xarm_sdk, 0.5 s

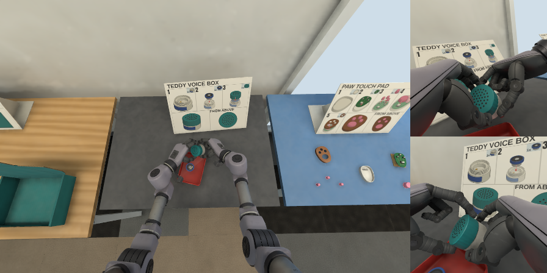R 472 44 83, -5 69 -72, 97 21 13, 33, tips 15 13 124, 23 78 126, 5 45 63, -12 43 56, -28 40 51. L 458 71 103, 36 -59 -72, -86 9 -51, 51, tips 15 -13 124, 23 -80 125, 5 -80 125, -11 -40 61, -27 -38 55. Base. Camera 216 4 933, 36 3 -93, 8 -100 0
right.set_servo_cartesian([472.4, 43.7, 82.6, 169.9, -42.6, 109.2])
right.set_gripper_position(295)
right.move_thumb(14.9, 13.2, 124.4)
right.move_index(23.3, 78.4, 125.6)
right.move_middle(5.0, 44.7, 63.1)
right.move_ring(-11.8, 42.8, 56.1)
right.move_little(-27.7, 40.1, 50.6)
left.set_servo_cartesian([457.9, 71.2, 103.2, -144.9, -28.1, -114.4])
left.set_gripper_position(456)
left.move_thumb(15.1, -13.2, 124.3)
left.move_index(23.5, -79.9, 125.4)
left.move_middle(5.0, -79.5, 125.3)
left.move_ring(-11.4, -40.1, 61.0)
left.move_little(-27.1, -37.5, 55.3)
base.move(0.0, 0.0, 0.0)

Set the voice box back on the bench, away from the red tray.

right.set_servo_cartesian([475.0, 45.1, 82.8, 179.4, -41.3, 110.4])
right.set_gripper_position(162)
right.move_thumb(21.6, 50.5, 114.3)
right.move_index(20.4, 43.0, 113.8)
right.move_ring(-11.6, 42.4, 56.1)
right.move_little(-27.4, 39.7, 51.0)
left.set_servo_cartesian([458.2, 72.0, 103.8, -138.0, 13.9, -163.0])
left.set_gripper_position(325)
left.move_thumb(16.9, -30.9, 121.5)
left.move_index(22.4, -70.5, 124.5)
left.move_middle(5.0, -69.2, 123.2)
left.move_ring(-11.4, -41.1, 57.4)
left.move_little(-27.1, -38.5, 52.6)
